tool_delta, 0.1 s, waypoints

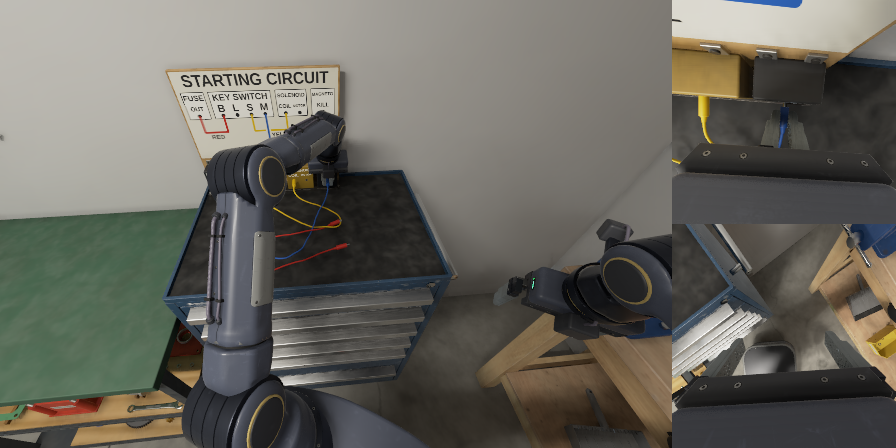R 332 412 208, 15 94 31, 91 0 -42, 110. L -27 508 699, -3 94 33, 100 0 9, 10. Base. Head 25 45. Camera 560, 0 71 71, 100 0 0

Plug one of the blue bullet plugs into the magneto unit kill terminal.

R500500500501500500500 L513500505500501500490 B500500500 E499500
